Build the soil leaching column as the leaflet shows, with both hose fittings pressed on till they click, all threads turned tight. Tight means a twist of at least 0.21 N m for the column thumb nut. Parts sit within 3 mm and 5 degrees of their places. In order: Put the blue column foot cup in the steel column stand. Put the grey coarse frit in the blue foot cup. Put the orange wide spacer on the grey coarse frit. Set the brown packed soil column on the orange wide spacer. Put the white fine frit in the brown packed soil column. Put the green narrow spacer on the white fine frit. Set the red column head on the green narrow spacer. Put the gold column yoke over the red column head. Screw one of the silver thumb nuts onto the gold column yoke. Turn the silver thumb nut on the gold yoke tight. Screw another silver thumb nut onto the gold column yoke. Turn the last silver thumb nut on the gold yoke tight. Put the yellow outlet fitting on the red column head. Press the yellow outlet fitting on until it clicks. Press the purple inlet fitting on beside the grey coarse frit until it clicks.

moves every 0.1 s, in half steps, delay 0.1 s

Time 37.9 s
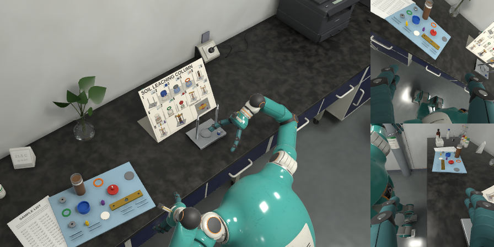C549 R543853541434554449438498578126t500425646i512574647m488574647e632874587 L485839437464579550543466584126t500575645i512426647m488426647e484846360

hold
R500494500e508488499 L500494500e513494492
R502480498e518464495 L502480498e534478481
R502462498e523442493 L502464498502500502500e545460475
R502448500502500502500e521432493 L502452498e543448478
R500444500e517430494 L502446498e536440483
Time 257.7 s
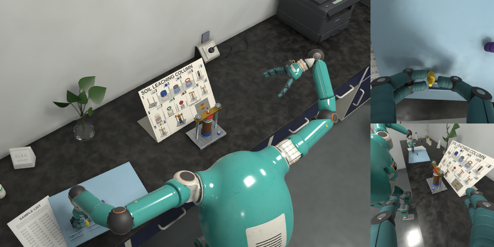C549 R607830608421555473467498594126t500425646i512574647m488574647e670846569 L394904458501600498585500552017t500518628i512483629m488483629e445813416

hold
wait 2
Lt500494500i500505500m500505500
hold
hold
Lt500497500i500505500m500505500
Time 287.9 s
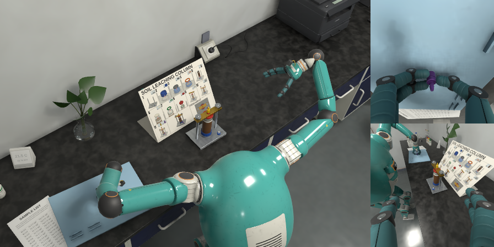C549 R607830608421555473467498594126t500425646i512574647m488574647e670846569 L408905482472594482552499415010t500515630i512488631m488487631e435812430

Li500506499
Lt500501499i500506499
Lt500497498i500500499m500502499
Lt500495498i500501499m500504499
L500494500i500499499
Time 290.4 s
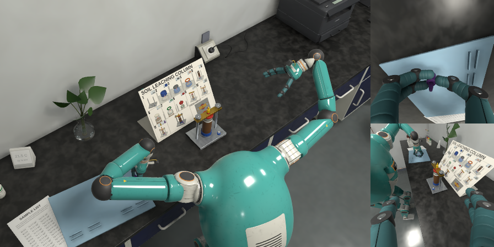C549 R607830608421555473467498594126t500425646i512574647m488574647e670846569 L446893511475596492522497403005t500513629i512495629m488487631e424819451

L542496528499510496500i500501500m500507496e485544553
L540498525501508496500e489548548
L542496528502508498500e492544558
L560496540502514498500e496548583
L580494551502518498500
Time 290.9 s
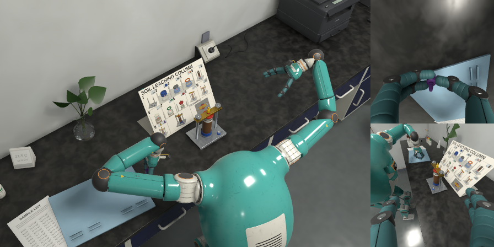C549 R607830608421555473467498594126t500425646i512574647m488574647e670846569 L461892520476597495510498401005t500513629i512496629m488487631e420833472

L591494556502520498500
L591496556502520498500e530516627
L590494554502520498500e541480619
L590496554502520498500e552462612
L590498552502520498500e557476603
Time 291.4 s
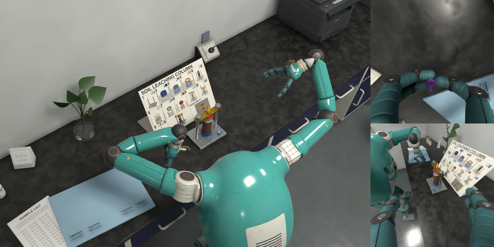C549 R607830608421555473467498594126t500425646i512574647m488574647e670846569 L485890535478598501492499400005t500513629i512496629m488487631e430835506

L592500554502520498500e562476596
L590502552502520498500e567484587
L590500554504520497500e576498582
L592504554504520497500e575508574
L591504556504520497500e578506566
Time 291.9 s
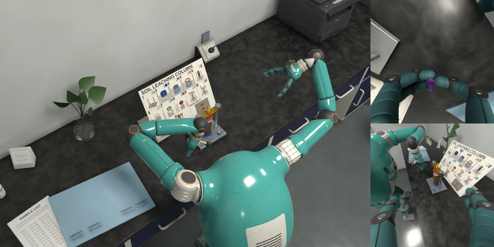C549 R607830608421555473467498594126t500425646i512574647m488574647e670846569 L507890548480598505475500403005t500513629i512496629m488487631e445832526

L587506558504518499500e579506558
L583508561504518499500e578508550
L578508566504518499500e577506542
L575508570504518499500e576504536
L569510577504516499500
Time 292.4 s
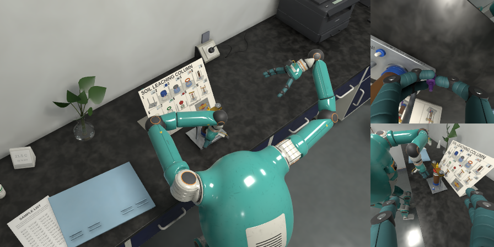C549 R607830608421555473467498594126t500425646i512574647m488574647e670846569 L532892567482598512458503409005t500513629i512496629m488487631e471834543

L564512580504516499500
L551510578504514499500
L540508569504512499500
L528506555504508499500
L519504536504506499500
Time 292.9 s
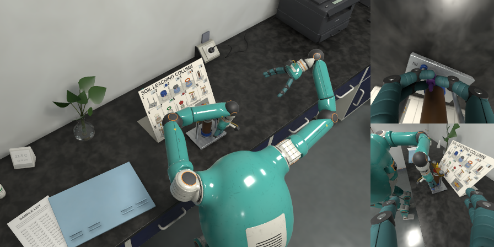C549 R607830608421555473467498594126t500425646i512574647m488574647e670846569 L545895585483597515448504415005t500513629i512496629m488487631e485835547

L508502517i500500501m500508496
L501500506
hold
hold
hold
L500502498498500500500
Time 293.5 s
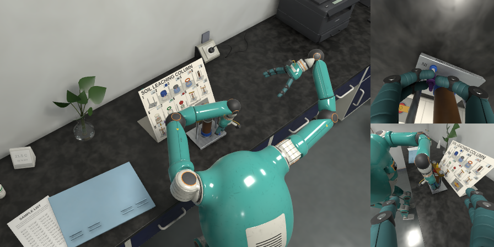C549 R607830608421555473467498594126t500425646i512574647m488574647e670846569 L547895589484597517447506416005t500513629i512496630m488487631e489835548

L500506498496500501500
L500510498494500501500
L498512500
L496512501
L496510501
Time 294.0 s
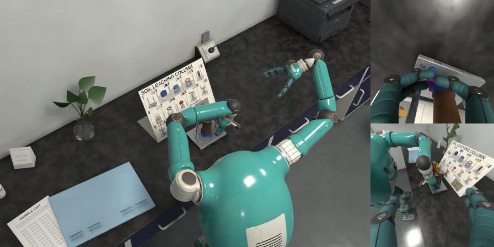C549 R607830608421555473467498594126t500425646i512574647m488574647e670846569 L546898588483598514447503416005t500513629i512496630m488487631e489837548

L498510500
L500510500
L500508500
hold
hold
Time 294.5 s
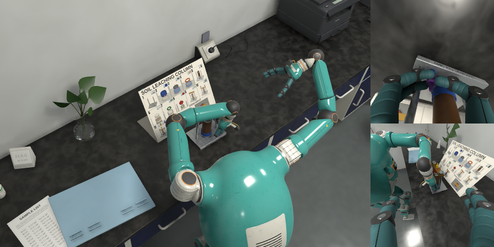C549 R607830608421555473467498594126t500425646i512574647m488574647e670846569 L546900588483598514447503416005t500513629i512496630m488487631e489838548

hold
hold
L500504500t500491495i500503498m500511494
L498508502t500485489i500508494m500516490
L496512503t500482487i500511492m500519488
L496516503t500481487i500510494m500520488
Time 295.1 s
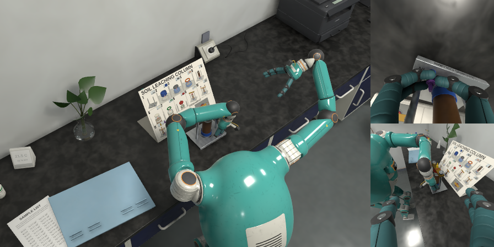C549 R607830608421555473467498594126t500425646i512574647m488574647e670846569 L546900588483598514447503416001t500512628i512501626m488486631e489838548

L497518505i500504499
L495518505498500500500t500482489i500506496
L495520505t500482488i500505496m500519490
hold
L497520507
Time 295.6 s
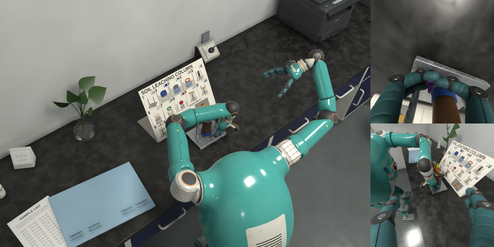C549 R607830607421555473467498594126t500425646i512574647m488574647e670846569 L546901588483598514446503416000t500512627i512503625m488485630e489838548

L497520507
hold
hold
L499506504
L499510504
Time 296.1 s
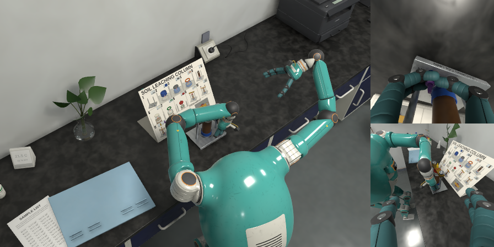C549 R607830607421555473467498594126t500425646i512574647m488574647e670846569 L546901588483598514446503416000t500512627i512503625m488485630e489839548

L499508504
L501506504
L501502504
L502500502
L502498502
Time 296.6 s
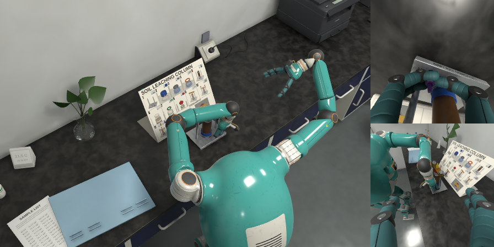C549 R607830608421555473467498594126t500425646i512574647m488574647e670846569 L546901588483598514446502416000t500511628i512503626m488485631e489838548

hold
hold
Lt500482487i500507495m500521488
L503500504500500500500
hold
hold
L502498502
hold
L502496502
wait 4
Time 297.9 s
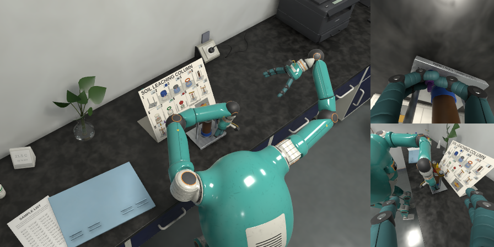C549 R607830608421555473467498594126t500425646i512574647m488574647e670846569 L546901588483598513446502416000t500511629i512503626m488485632e489838548

L500500500
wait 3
Lt500488493i500504497m500514494
Lt500498499i500501499m500503499
Lt500501500i500499500m500499500
Lt500503500i500497500m500497500
Lt500504500i500496500m500496500
Lt500506500i500490501m500494500
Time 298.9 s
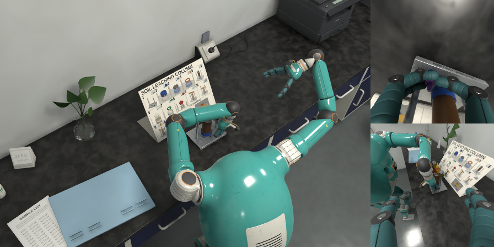C549 R607830608421555473467498594126t500425646i512574647m488574647e670846569 L546900588483598514446502416003t500513629i512502627m488483632e489838548

Lt500510501i500480502m500490499
Lt500508501i500478503m500494499
Lt500505500i500475503m500499499
Li500488502m500503499
Li500498502
